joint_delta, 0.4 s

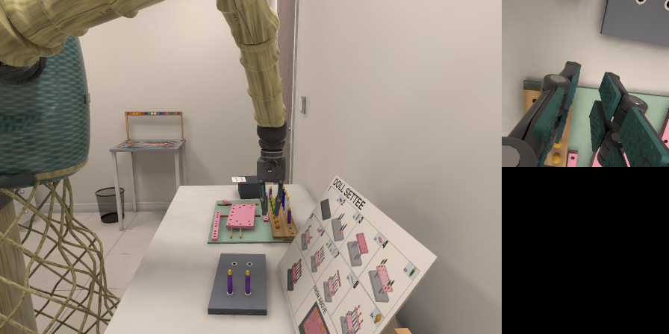R joints 111 32 37 106 -81 -47 -5, 699 -187 142, 0 -1 -100, -92 39 0, 22. Torso joints 820. Base. Camera 412 -1042 493, 25 94 -25, 97 -25 0

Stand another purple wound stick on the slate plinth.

R460422552395561473494500 T501 B500500500
